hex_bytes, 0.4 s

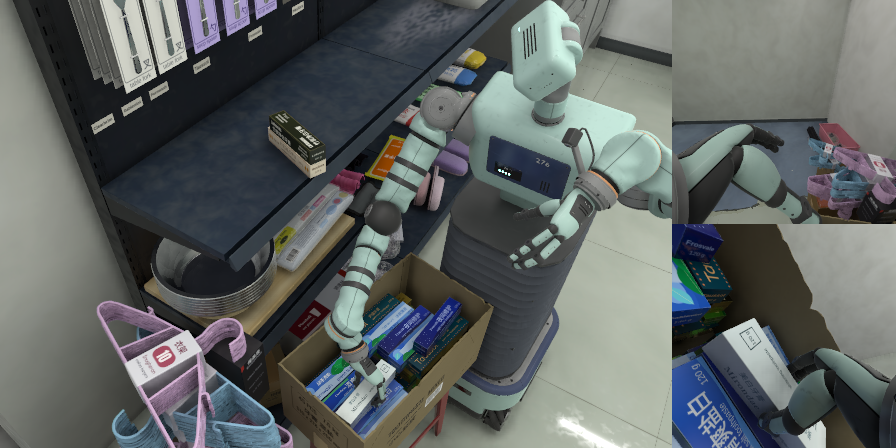R 87 1243 679, -14 98 -17, 78 0 -63, 42, tips 13 10 104, 18 65 105, 3 65 105. L 287 618 603, -68 71 20, 29 0 96, 81, tips 13 10 103, 18 -89 104, 3 -90 105. Camera 1792, 1 70 71, 100 -1 0

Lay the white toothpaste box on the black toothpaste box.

800800800800800800AF48018237FA7F47D47FA80C7D87FA800800800800800800000800800800800800800800800800
